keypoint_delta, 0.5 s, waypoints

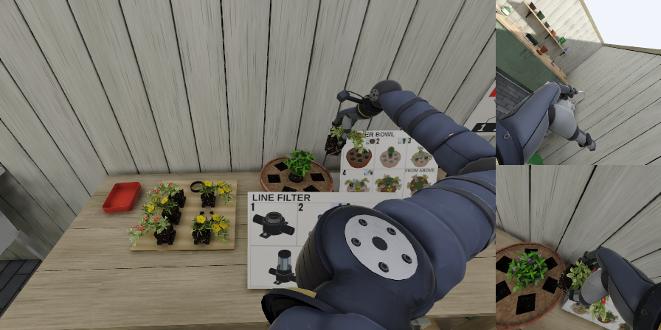R 322 389 659, -15 99 -2, 0 2 100, 45, tips 15 17 124, 21 78 125, 4 77 125, -13 76 121, -28 74 109. L -524 141 -14, -29 -6 96, 95 10 29, 96, tips 15 12 123, 21 -106 124, 4 -106 125, -13 -107 122, -28 -104 102. Base. Head -55 38. Camera 692, 0 62 79, 100 0 0

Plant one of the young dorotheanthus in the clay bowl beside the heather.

R484601507497499517498499487t500517497i500491499m500495499r500498499l500500500 L500500500 B500500500 E501500
